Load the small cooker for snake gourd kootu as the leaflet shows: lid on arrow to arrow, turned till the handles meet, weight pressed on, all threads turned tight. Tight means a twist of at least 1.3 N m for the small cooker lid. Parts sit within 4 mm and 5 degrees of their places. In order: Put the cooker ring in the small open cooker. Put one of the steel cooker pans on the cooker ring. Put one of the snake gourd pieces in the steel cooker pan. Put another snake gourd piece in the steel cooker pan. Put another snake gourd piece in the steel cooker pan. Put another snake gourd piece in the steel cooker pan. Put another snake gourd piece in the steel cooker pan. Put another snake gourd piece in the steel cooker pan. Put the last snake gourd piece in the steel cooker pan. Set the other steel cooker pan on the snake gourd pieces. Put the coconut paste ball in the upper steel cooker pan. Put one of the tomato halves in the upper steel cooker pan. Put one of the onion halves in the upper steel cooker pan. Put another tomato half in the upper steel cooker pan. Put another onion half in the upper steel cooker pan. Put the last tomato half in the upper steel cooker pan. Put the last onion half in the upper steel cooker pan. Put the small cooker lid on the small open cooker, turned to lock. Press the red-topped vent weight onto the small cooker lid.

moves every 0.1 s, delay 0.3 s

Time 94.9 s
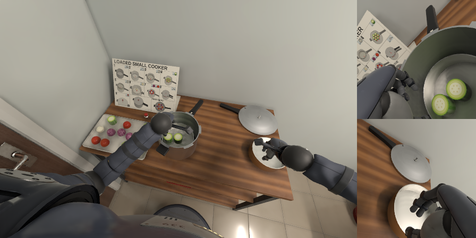C553 R594648313499600500551500586026t515527625i524568625m507567626r490540566l479539559e630577230 L483644346483599504481501402032t515486624i515420625m506456574r490460566l479461559e424626278

L447512491495508502500
L447513492495508502500
L448513492496509502500
L448514491496509502500
L450516491496508502500
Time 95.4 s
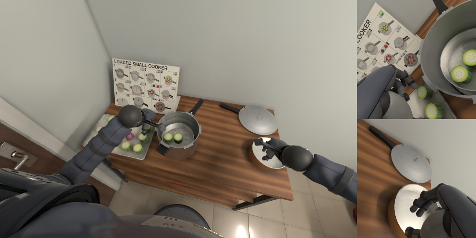C553 R594648313499600500551501586026t515527625i524568625m507567626r490540566l479539559e630577230 L459638342481598499468493406038t515490624i515417625m506456574r490460566l479461559e403618273

L454519493496507502500
L468523495497505501500
L483527497
L494523499500501501500
L499515499
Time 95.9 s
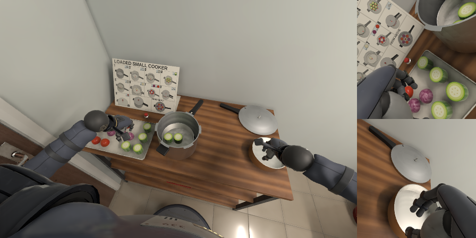C553 R594648313499600500551500586026t515527625i524568625m507567626r490540566l479539559e630577230 L432647338477597495454484413038t515490624i515417625m506456574r490460566l479461559e381602258

L500506500
L500502500
hold
hold
L500504500
